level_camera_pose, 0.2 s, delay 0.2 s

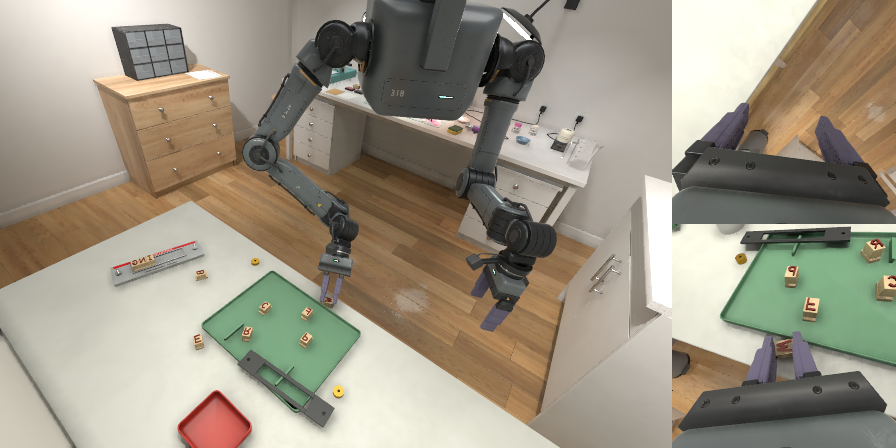R 52 753 592, -15 64 -75, -98 0 20, 25. L 406 603 473, -11 99 -8, 15 10 98, 94. Base. Camera 1580, 6 63 78, 100 -10 0
R513688398485564425402500520025 L602651368489599492515510598094 B500500500

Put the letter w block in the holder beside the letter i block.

R512682398485564425402500520021
